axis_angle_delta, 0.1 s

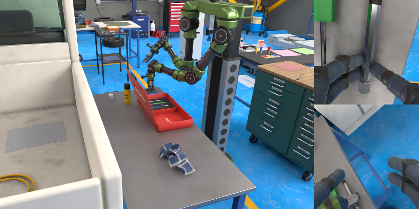R 360 -444 1038, 63 -13 -76, -53 -80 -30, 56, tips 0 -38 145, 12 36 147, -12 36 147. L 378 -292 837, 0 0 -100, -4 -100 0, 8, tips 0 13 145, 12 -12 147, -12 -12 147. Base. Camera 1187 1628 1703, -37 -82 -44, -91 41 2

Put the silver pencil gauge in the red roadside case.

right position: 0.0 0.0 0.0; gripper: 5.7; thumb: 0.0 0.0 0.1; index: 0.0 0.0 0.0; middle: 0.0 0.0 0.0
left position: 0.0 0.0 0.5; gripper: 0.0; thumb: 0.0 -0.9 -0.3; index: 0.0 0.7 -0.2; middle: 0.0 0.6 -0.2
base: 0.0 0.0 0.0
